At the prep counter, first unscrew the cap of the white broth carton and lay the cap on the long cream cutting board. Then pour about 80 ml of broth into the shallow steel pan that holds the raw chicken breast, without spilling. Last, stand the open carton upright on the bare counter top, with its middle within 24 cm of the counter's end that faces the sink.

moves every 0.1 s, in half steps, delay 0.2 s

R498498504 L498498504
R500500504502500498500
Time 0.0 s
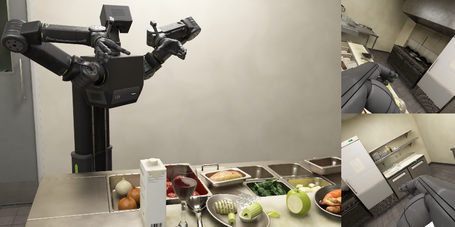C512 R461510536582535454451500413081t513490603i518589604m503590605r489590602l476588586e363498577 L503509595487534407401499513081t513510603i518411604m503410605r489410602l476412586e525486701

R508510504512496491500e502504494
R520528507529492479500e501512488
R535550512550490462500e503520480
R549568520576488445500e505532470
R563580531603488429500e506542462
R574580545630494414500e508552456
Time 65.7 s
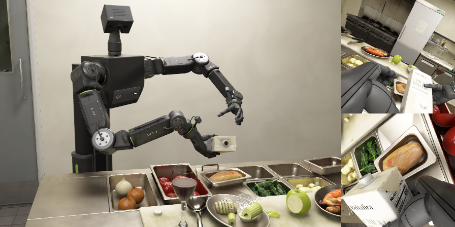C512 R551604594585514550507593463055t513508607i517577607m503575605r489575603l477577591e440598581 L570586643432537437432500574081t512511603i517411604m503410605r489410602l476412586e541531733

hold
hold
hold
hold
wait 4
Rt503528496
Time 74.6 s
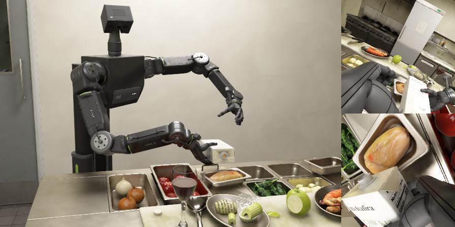C512 R550612594587502550502600492054t511509606i518575607m503575605r489576602l477575592e438601585 L570586643432537437432500574081t512511603i517411604m503410605r489410602l476412586e541531733

hold
hold
hold
hold
hold
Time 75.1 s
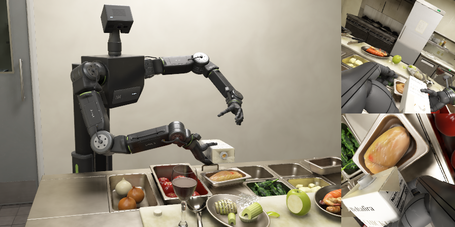C512 R550612594587502550502600492054t511509606i518575607m503575605r489576602l477575592e438601585 L570586643432537437432500574081t512511603i517411604m503410605r489410602l476412586e541531733

hold
hold
hold
hold
hold
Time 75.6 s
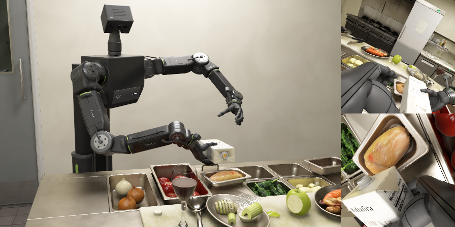C512 R550612594587502550502600492054t512509606i518575607m503575605r489576602l477575592e438601585 L570586643432537437432500574081t512511603i517411604m503410605r489410602l476412586e541531733

hold
hold
hold
hold
hold
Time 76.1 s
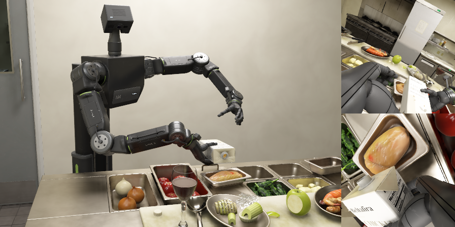C512 R550612594587502550502600492054t511509606i518575607m503575605r489576602l477575592e438601585 L570586643432537437432500574081t512511603i517411604m503410605r489410602l476412586e541531733

hold
hold
hold
hold
hold
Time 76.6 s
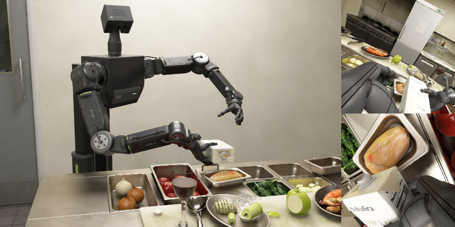C512 R550612594587502550502600492054t511509606i518575607m503575605r489576602l477575592e438601585 L570586643432537437432500574081t512511603i517411604m503410605r489410602l476412586e541531733

hold
hold
hold
hold
hold
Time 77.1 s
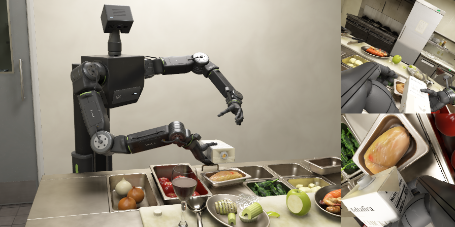C512 R550612594587502550502600492054t511509606i518575607m503576605r489576602l477575592e438601585 L570586643432537437432500574081t512511603i517411604m503410605r489410602l476412586e541531733

hold
hold
hold
hold
hold
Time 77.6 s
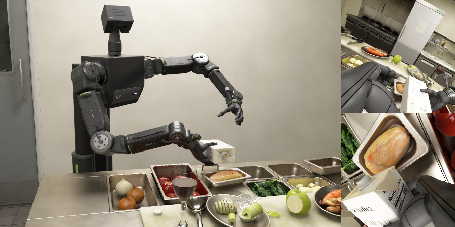C512 R550612594587502550502600492054t511509606i518575607m503576605r489576602l477575592e438601585 L570586643432537437432500574081t512511603i517411604m503410605r489410602l476412586e541531733

hold
hold
hold
hold
hold
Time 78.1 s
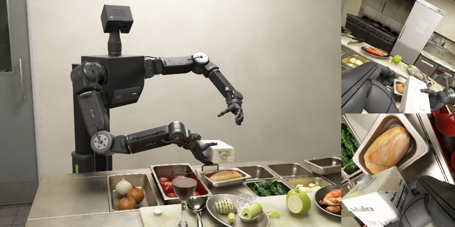C512 R550612594587502550502600492054t512509606i518575607m503576605r489576602l477575592e438601585 L570586643432537437432500574081t512511603i517411604m503410605r489410602l476412586e541531733

hold
hold
hold
hold
hold
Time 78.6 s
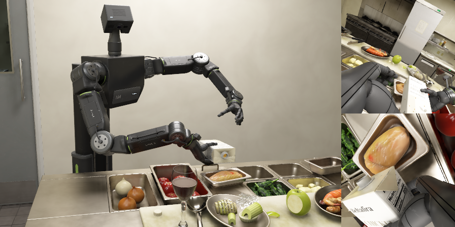C512 R550612594587502550502600492054t512509606i518575607m503576605r489576602l477575592e438601585 L570586643432537437432500574081t512511603i517411604m503410605r489410602l476412586e541531733

hold
hold
hold
hold
hold
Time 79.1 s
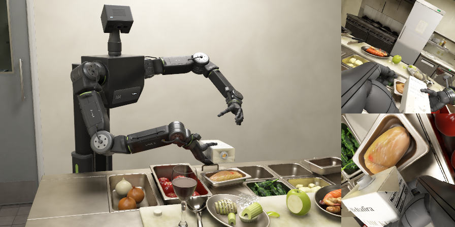C512 R550612594587502550502600492054t512509606i518575607m503576606r489576602l477575592e438601585 L570586643432537437432500574081t512511603i517411604m503410605r489410602l476412586e541531733

hold
hold
hold
hold
hold
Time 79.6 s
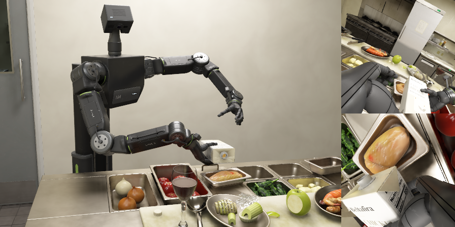C512 R550612594587502550502600492054t512509606i518575607m503576605r489576602l477575592e438601585 L570586643432537437432500574081t512511603i517411604m503410605r489410602l476412586e541531733

hold
hold
hold
hold
hold
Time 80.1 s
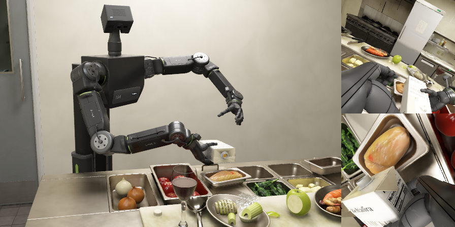C512 R550612594587502550502600492054t512509606i518575607m503576606r489576602l477575592e438601585 L570586643432537437432500574081t512511603i517411604m503410605r489410602l476412586e541531733

hold
hold
hold
hold
hold
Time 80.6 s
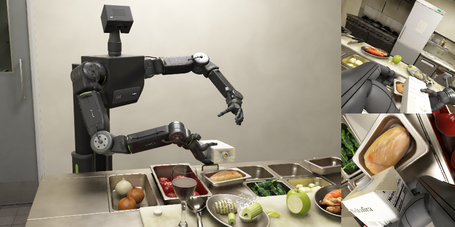C512 R550612594587502550502600492054t512509606i518575607m503576606r489576602l477575592e438601585 L570586643432537437432500574081t512511603i517411604m503410605r489410602l476412586e541531733

hold
hold
hold
hold
hold
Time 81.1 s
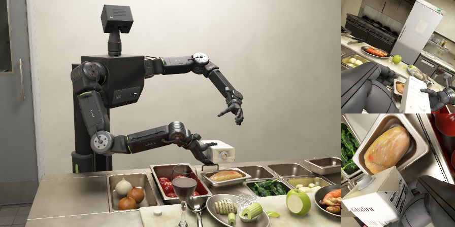C512 R550612594587502550502600492054t512509606i518575607m503576606r489576602l477575592e438601585 L570586643432537437432500574081t512511603i517411604m503410605r489410602l476412586e541531733

R500498502504500502500
R502500502508500504500
R502498502512500503500
R500494500514500503500
R496492498516500503500
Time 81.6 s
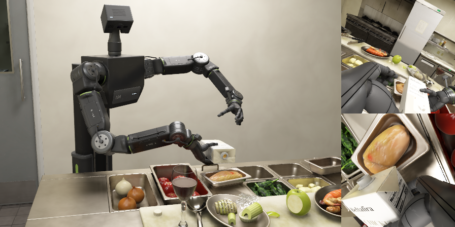C512 R551612594587502550500600496054t512509606i518575607m503576606r489577602l477575592e439601585 L570586643432537437432500574081t512511603i517411604m503410605r489410602l476412586e541531733

R496490498516500503500
R496490498516500501500
R496490498512500501500t502530493i500485499m500487498r500495500
R496492498508500500500
hold
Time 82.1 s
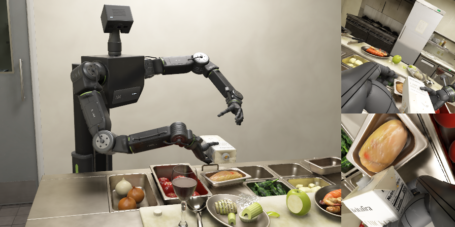C512 R551610594587498550498600507054t513509606i517575607m503576605r489576602l477575592e440601585 L570586643432537437432500574081t512511603i517411604m503410605r489410602l476412586e541531733

Rt502531492i500483499m500485498l500497500
Rt502533492i500482499m500484498l500495500
Rt502533491i500481498m500483498l499496500
Rt501535490i500479498m501481497l500495500
R498498500t501533491i500480498l500498500
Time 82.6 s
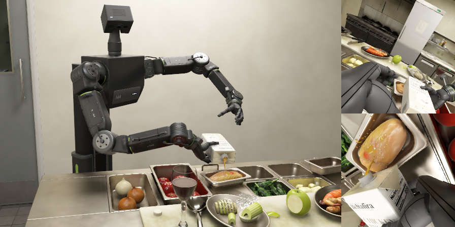C512 R551610594587497550498600509053t515509605i518575606m503575605r489576602l477571592e440601585 L570586643432537437432500574081t512511603i517411604m503410605r489410602l476412586e541531733

Rt500530493i500482499m500482498
Rt500526495i500484499m500483498l500499500
Rt500523496i500487499m500485498r501497500
Rt499520497i500488499
Rt499518498i500490500m500487499r500498500
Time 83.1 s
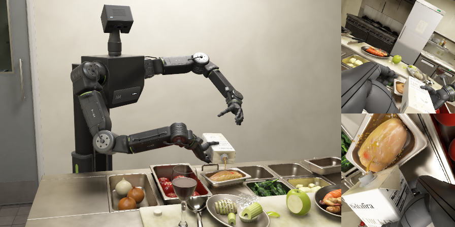C512 R551610594587497550498600509054t515508605i518574606m503574606r489575602l477569592e440600585 L570586643432537437432500574081t512511603i517411604m503410605r489410602l476412586e541531733

Rt499516498i500491500
Rt499519498i500490500l500499500
Rt500527495i500485499m501484498r500497500
Rt501536491i500480498m501482497r500496500l500498500
Rt501537491
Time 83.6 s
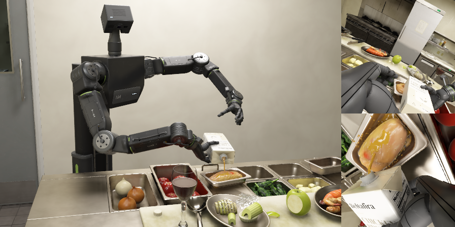C512 R551610594587497550498600509054t515507605i518574605m503574606r489574602l477568592e440600585 L570586643432537437432500574081t512511603i517411604m503410605r489410602l476412586e541531733

Rt501535491l500498500
Rt500532493i500483499m500483497
R496496500498498498500t499525495i500486499m500485497r500497500
R496498502496498496500t499520497i500489500m500486498r500498500
R496498502494498494500t498515499i500491500m500487499
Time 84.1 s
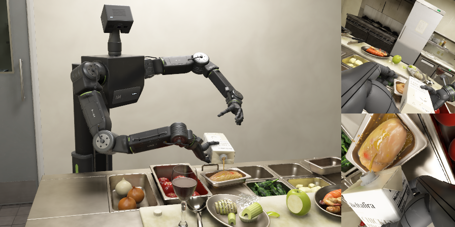C512 R551610594587497550498600508054t515507605i518574605m503573606r489574602l477567592e440600585 L570586643432537437432500574081t512511603i517411604m503410605r489410602l476412586e541531733

Rt498513499i500493500m500488499r500499500
hold
Rt499520498i500490500m501487498r501498500l500499500
Rt500531494i500484499m501484497r501497500l500498500
Rt501538491i500480498m501482497r500496500
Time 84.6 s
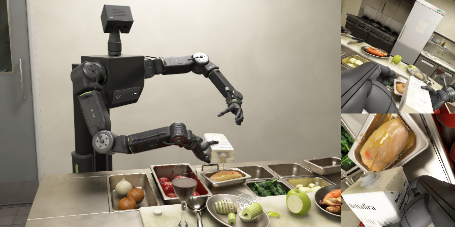C512 R551610594586497551500600505055t514506605i518573605m503573606r489574602l477566592e440601586 L570586643432537437432500574081t512511603i517411604m503410605r489410602l476412586e541531733

Rl500498500
Rt501535492i499482498l500498500
Rt501532493i499484499m500483497
Rt500527495i500486499m500485497r500497500l500499500
Rt499521497i500490499m500487497r500498500
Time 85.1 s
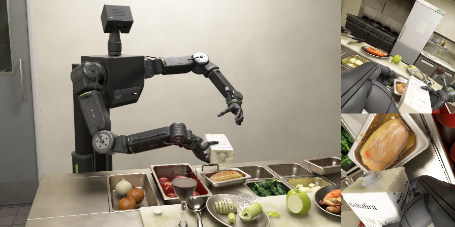C512 R551610594586497551500600505053t514507605i517573605m503573606r489573602l477565592e440601586 L570586643432537437432500574081t512511603i517411604m503410605r489410602l476412586e541531733

Rt499517498i500491500m500488498
Rt499515499i500493500
Rt499514499r501499500
Rt499516499i500492500
Rt500525497i500488500m501486498r500498500
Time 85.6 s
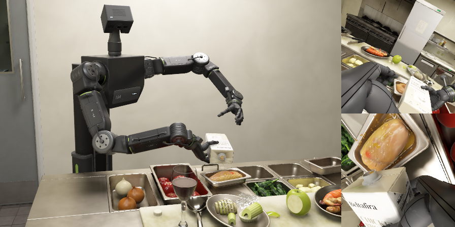C512 R551610594586497551500600506055t515505604i517573605m503573606r489573602l477565592e440601586 L570586643432537437432500574081t512511603i517411604m503410605r489410602l476412586e541531733

Rt501534493i500483499m501484497r500496500
Rt501535492i500482498
Rm500483497
hold
Rt500530494i500485499m500484497
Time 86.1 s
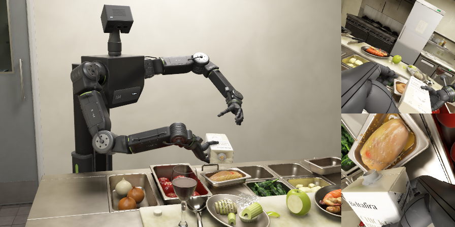C512 R551610594586497551500600505053t515507605i517573605m503573606r489573603l477565592e440601586 L570586643432537437432500574081t512511603i517411604m503410605r489410602l476412586e541531733

Rt499525496i500487499m501486497r500497500
Rt499519498i500490500m501487498r500498500
Rt498514499i500493500m500488498r500499500
Rt498512499i500494500m500489498
Rt498514499i500493500
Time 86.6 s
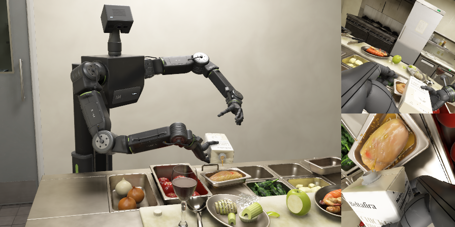C512 R551610594586497551500600506055t515506605i517574605m503573606r489573603l477565592e440601586 L570586643432537437432500574081t512511603i517411604m503410605r489410602l476412586e541531733

Rt499522497i500489500m501487498r500498500
Rt500533493i500483499m501484497r500496500
Rt501537491i500481498m501483496
Rt501536492i500482498m500483497
Rt501533493i500483499
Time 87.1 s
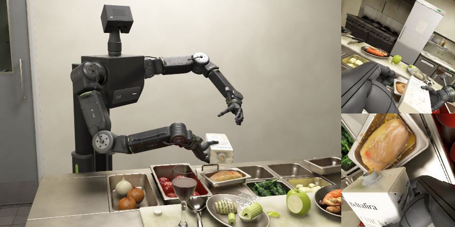C512 R551610594586497551500600505053t515507604i517573605m503573606r489573603l477565592e440601586 L570586643432537437432500574081t512511603i517411604m503410605r489410602l476412586e541531733

Rt500528495i500486499m500485497r500497500
Rt499524497i500488500m501486498
Rt499519498i500491500m501487498r500498500
Rt499516499i500492500m500488499r500499500
Rt499515499
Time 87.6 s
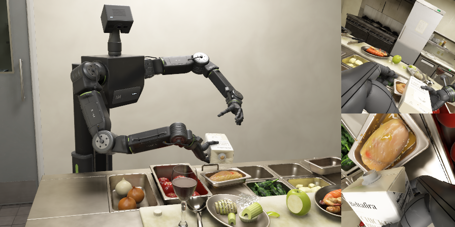C512 R551610594586497551500600506054t515506605i517573605m503573606r489573603l477565592e440601586 L570586643432537437432500574081t512511603i517411604m503410605r489410602l476412586e541531733

Rt499522498i500489500m500487498r500498500
Rt500532494i500484499m501484497r500497500
Rt501537491i500481498m501482496r500496499
Rt501537491
Rt501536491m500483496
